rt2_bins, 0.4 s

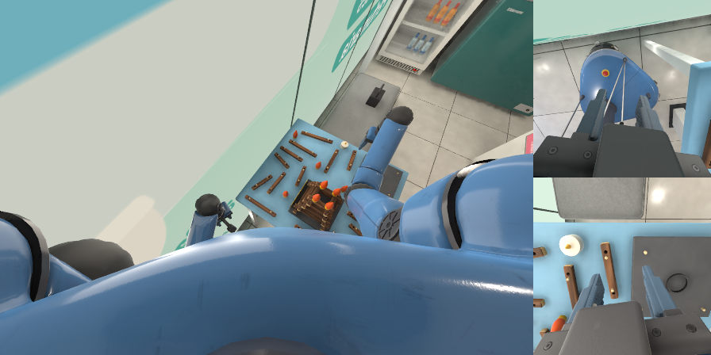R 504 -528 104, 9 -7 -99, -49 -87 1, 55. L 265 161 24, 0 0 -100, 50 -86 0, 42. Base. Camera 91 -7 799, 41 -5 -91, -11 -99 0

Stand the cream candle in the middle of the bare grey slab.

0 183 159 105 140 143 98 106 128 128 128 128 128 128 141 128 128 128
